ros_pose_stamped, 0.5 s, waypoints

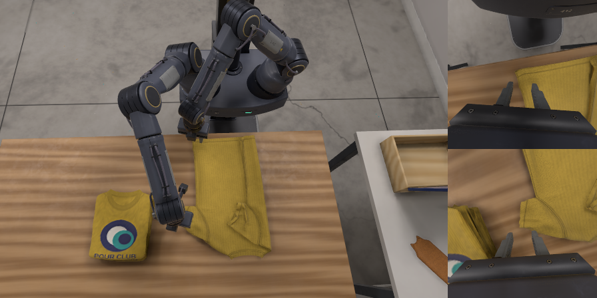R 618 -242 877, 1 1 -100, 28 96 1, 39. L 298 -173 867, 0 1 -100, 26 96 1, 39. Base. Camera 750 -150 1892, -36 8 -93, 7 100 6
right_pose: {position: {x: 0.6178, y: -0.2423, z: 0.8772}, orientation: {x: 0.142, y: 0.990, z: 0.005, w: 0.002}}
right_gripper: {position: 0.0390}
left_pose: {position: {x: 0.2977, y: -0.1734, z: 0.8667}, orientation: {x: -0.133, y: -0.991, z: -0.006, w: 0.002}}
left_gripper: {position: 0.0388}
base: {forward: 0.0000, left: 0.0000, turn_left: 0.000}

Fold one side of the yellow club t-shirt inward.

right_pose: {position: {x: 0.6121, y: -0.2412, z: 0.8153}, orientation: {x: 0.191, y: 0.981, z: 0.024, w: 0.005}}
left_pose: {position: {x: 0.2927, y: -0.1816, z: 0.8161}, orientation: {x: -0.133, y: -0.991, z: -0.026, w: -0.001}}
base: {forward: 0.0001, left: 0.0000, turn_left: 0.000}
